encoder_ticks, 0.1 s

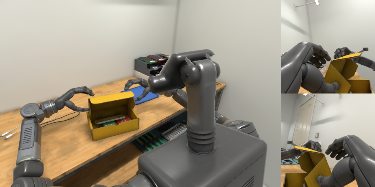R joints 62 42 -33 100 130 -40 -32, 552 -74 985, 3 91 -42, 46 36 81, 54, tips 15 12 124, 21 81 125, 4 81 125, -12 82 122, -28 84 109. L joints 74 34 -32 68 142 -75 -44, 582 127 986, -26 -87 -42, -33 49 -80, 54, tips 14 -12 124, 21 -81 125, 4 -81 125, -13 -81 122, -27 -83 110. Torso joints 136. Base. Camera -92 293 1384, 74 -49 -47, -54 -84 3
2755,2527,1675,3184,3530,1594,1682,54,15,12,124,21,81,125,4,81,125,-12,82,122,-28,84,109,2888,2429,1681,2824,3663,1192,1552,54,14,-12,124,21,-81,125,4,-81,125,-13,-81,122,-27,-83,110,136,0,0,2048

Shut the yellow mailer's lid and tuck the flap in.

2698,2515,1721,3220,3518,1579,1567,52,15,14,124,21,81,125,4,81,125,-12,82,122,-28,83,110,2835,2432,1725,2868,3662,1181,1441,53,15,-13,124,21,-81,125,4,-80,125,-13,-81,122,-27,-83,110,136,0,0,2048
